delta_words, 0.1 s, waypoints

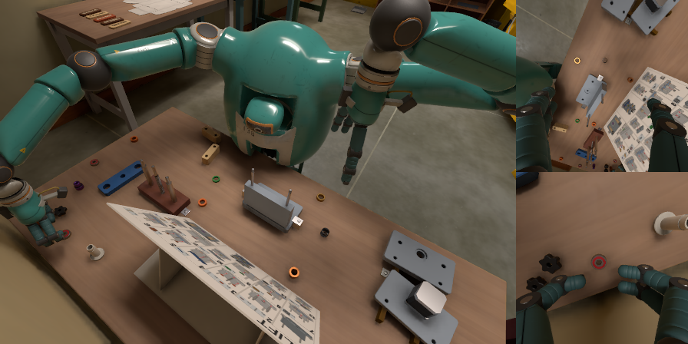R -505 635 324, 1 100 -1, 58 -1 -82, 40, tips 0 -29 129, 12 28 130, -12 28 130. L 194 349 373, -1 100 0, -14 -1 -99, 126, tips 0 75 145, 12 -74 147, -12 -74 147. Base. Camera 682, 4 75 66, 100 -6 0

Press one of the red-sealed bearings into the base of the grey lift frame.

R right 2 down 24 away 6 tipaway 0 open 1t500500500i500501501m500501501 L near 1 B500500500
